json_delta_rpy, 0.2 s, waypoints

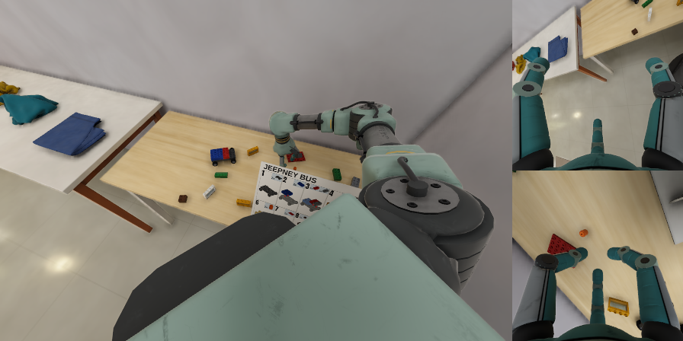R 448 -439 98, -10 -22 -97, 41 88 -24, 35, tips 0 -26 147, 22 13 147, -22 13 146. L 343 461 498, 66 -35 -66, -56 -82 -12, 142, tips 0 82 147, 71 -41 147, -71 -41 147. Base. Head -32 55. Camera 80 -41 757, 49 -30 -82, -53 -85 0

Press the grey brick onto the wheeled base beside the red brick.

{"right": {"position": {"x": 0.6, "y": 0.8, "z": 0.3}, "rotation": {"roll": -0.1, "pitch": 0.1, "yaw": 0.0}, "thumb": {"thumb_x": 0.0, "thumb_y": -0.1, "thumb_z": 0.0}, "index": {"index_x": 0.4, "index_y": 0.4, "index_z": 0.6}, "middle": {"middle_x": -0.6, "middle_y": 0.4, "middle_z": 0.8}}, "left": {"position": {"x": 1.2, "y": 0.4, "z": -0.6}, "rotation": {"roll": -0.1, "pitch": 0.1, "yaw": 0.0}}, "base": {"forward": -22.3, "left": -16.5, "turn_left": -0.4}}
